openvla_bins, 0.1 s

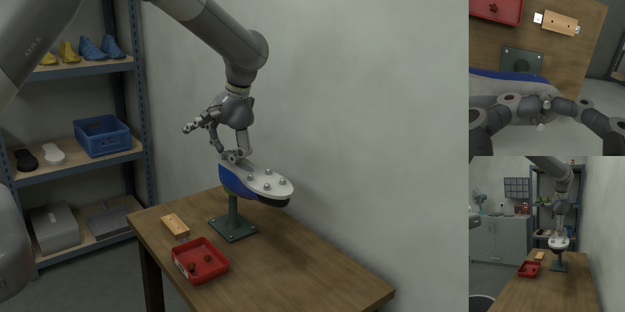R -27 -6 1011, -19 80 56, -67 -52 53, 11, tips 0 -19 158, 30 124 157, 0 16 160, -30 125 157. Camera 644, 0 -91 -41

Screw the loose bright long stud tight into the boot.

128 128 128 128 128 128 16 128 127 128 128 128 128 128 130 128 128 128 128
